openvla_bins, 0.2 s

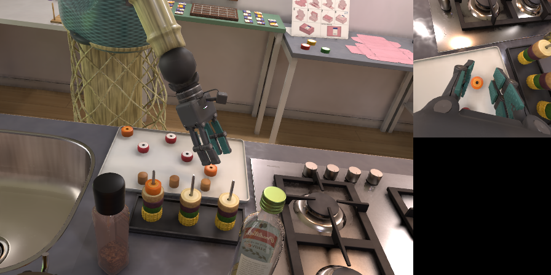R 21 38 868, 38 89 25, -52 43 -74, 43. Base. Camera 592, 11 -82 -56

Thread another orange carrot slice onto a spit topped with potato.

128 132 132 128 128 128 99 128 128 128
